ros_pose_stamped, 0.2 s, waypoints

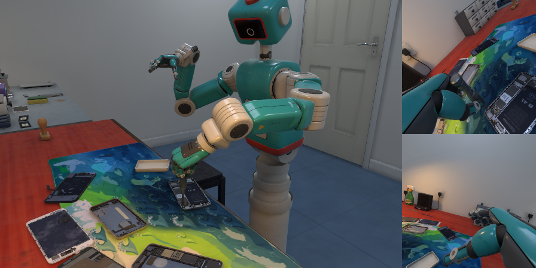R 355 -127 998, 45 66 -60, 88 -21 43, 63, tips 10 -8 81, 14 69 82, 3 70 83, -8 70 80, -19 69 68. L 485 224 834, -7 -34 -94, -94 34 -5, 5, tips 10 -19 82, 11 -40 83, 4 -30 43, -6 -28 37, -14 -27 35. Camera 745 728 1108, -49 -81 -31, -85 52 -1
right_pose: {position: {x: 0.3552, y: -0.1273, z: 0.9975}, orientation: {x: -0.642, y: -0.623, z: -0.438, w: 0.088}}
right_gripper: {position: 0.0634}
right_thumb: {thumb_x: 0.0098, thumb_y: -0.0076, thumb_z: 0.0813}
right_index: {index_x: 0.0139, index_y: 0.0694, index_z: 0.0821}
right_middle: {middle_x: 0.0026, middle_y: 0.0698, middle_z: 0.0827}
right_ring: {ring_x: -0.0083, ring_y: 0.0701, ring_z: 0.0803}
right_little: {little_x: -0.0186, little_y: 0.0686, little_z: 0.0676}
left_pose: {position: {x: 0.4849, y: 0.2235, z: 0.8344}, orientation: {x: 0.563, y: -0.808, z: 0.119, w: 0.128}}
left_gripper: {position: 0.0052}
left_thumb: {thumb_x: 0.0100, thumb_y: -0.0195, thumb_z: 0.0820}
left_index: {index_x: 0.0107, index_y: -0.0395, index_z: 0.0831}
left_middle: {middle_x: 0.0040, middle_y: -0.0297, middle_z: 0.0427}
left_ring: {ring_x: -0.0063, ring_y: -0.0282, ring_z: 0.0375}
left_little: {little_x: -0.0141, little_y: -0.0270, little_z: 0.0345}

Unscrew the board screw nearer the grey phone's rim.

right_pose: {position: {x: 0.3553, y: -0.1273, z: 0.9974}, orientation: {x: -0.642, y: -0.623, z: -0.439, w: 0.088}}
left_pose: {position: {x: 0.4846, y: 0.2223, z: 0.8346}, orientation: {x: 0.564, y: -0.807, z: 0.118, w: 0.128}}
left_gripper: {position: 0.0000}
left_thumb: {thumb_x: 0.0113, thumb_y: -0.0292, thumb_z: 0.0791}
left_index: {index_x: 0.0122, index_y: -0.0294, index_z: 0.0793}
left_ring: {ring_x: -0.0063, ring_y: -0.0283, ring_z: 0.0373}
left_little: {little_x: -0.0139, little_y: -0.0270, little_z: 0.0345}
